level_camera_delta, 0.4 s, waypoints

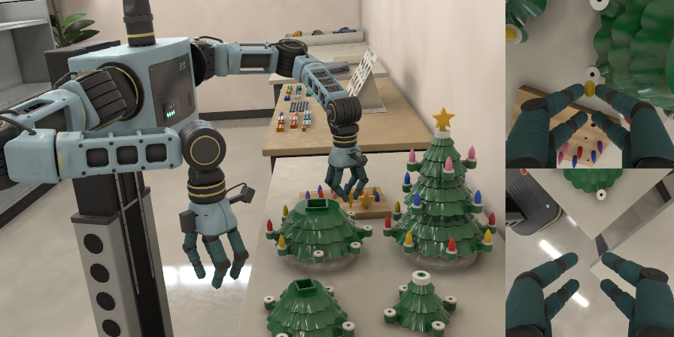R -98 442 752, 0 100 0, 66 0 -75, 26, tips 19 -21 131, 19 21 131, -19 21 131, -19 -21 131. L 198 530 1242, 0 100 0, -94 0 -34, 10, tips 18 13 131, 19 -14 131, -19 -10 129, -19 10 130. Base. Camera 1406, -3 33 94, 100 9 0

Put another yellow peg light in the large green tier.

R500500500500500500501t500500500i500500500m500499500r500501500 L499504494499503500490t500496499i500505498m500499500r500501500 B500500500
